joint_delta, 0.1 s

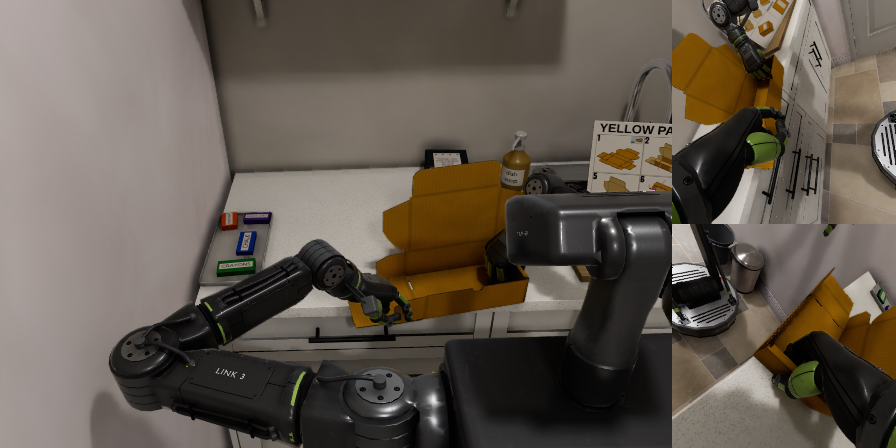R joints 81 15 -79 46 102 -87 -82, 576 -106 929, 9 -21 -97, -35 91 -23, 3, tips 18 37 124, 24 56 124, 4 54 122, -12 52 120, -27 57 109. L joints 81 75 -78 130 90 -57 0, 373 202 999, 1 0 -100, -58 81 -1, 0, tips 32 -78 95, 28 -109 121, 5 -40 64, -10 -37 59, -22 -37 54. Torso joints 428. Base. Camera -369 249 1744, 82 2 -56, 0 -100 -4

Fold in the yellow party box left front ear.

R487495493492494507491497t502538480i496482492m500499499r500499499l500500500 L501497500497500496500500t500500500i500500500m500500500r500500500l500500500 B500500500
